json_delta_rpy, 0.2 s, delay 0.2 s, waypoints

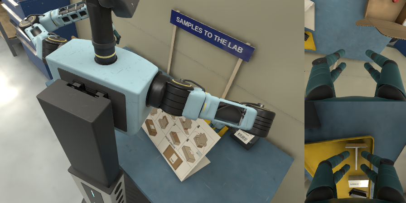R 397 -406 34, 4 10 -99, -90 43 1, 25, tips 19 -20 131, 19 21 131, -19 21 131, -19 -21 131. L 423 251 365, 27 -1 -96, 9 100 2, 46, tips 18 31 131, 19 -31 131, -19 -31 131, -19 31 131. Base. Camera -360 -332 956, 63 25 -73, 43 -90 6

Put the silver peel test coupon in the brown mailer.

{"right": {"position": {"x": 0.0, "y": -0.4, "z": -11.7}, "rotation": {"roll": -0.2, "pitch": -0.2, "yaw": 0.0}, "grip": 0.21, "thumb": {"thumb_x": 0.0, "thumb_y": 0.6, "thumb_z": -0.3}, "index": {"index_x": 0.0, "index_y": -1.7, "index_z": 0.8}, "middle": {"middle_x": 0.0, "middle_y": -0.9, "middle_z": -0.2}, "ring": {"ring_x": 0.0, "ring_y": 1.7, "ring_z": 0.8}}, "left": {"position": {"x": -0.2, "y": 0.4, "z": -0.1}, "rotation": {"roll": -0.4, "pitch": 0.8, "yaw": 0.0}, "thumb": {"thumb_x": 0.0, "thumb_y": -0.3, "thumb_z": 0.7}, "index": {"index_x": 0.0, "index_y": -0.3, "index_z": 0.0}, "middle": {"middle_x": 0.0, "middle_y": -0.3, "middle_z": 0.0}, "ring": {"ring_x": 0.0, "ring_y": 0.3, "ring_z": 0.0}}, "base": {"forward": 0.1, "left": -0.8, "turn_left": 0.0}}
